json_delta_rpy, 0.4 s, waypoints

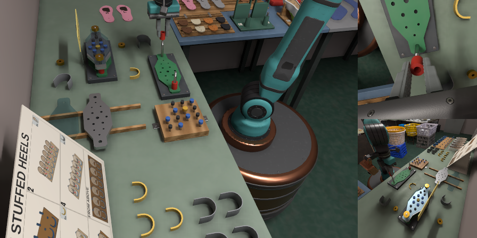R 460 -165 896, 0 0 -100, 100 6 0, 20. Camera 650 865 1512, -19 -67 -72, -98 20 7

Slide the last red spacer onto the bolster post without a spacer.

{"arm": {"position": {"x": -0.2, "y": 0.4, "z": -30.8}, "grip": 0.13}}
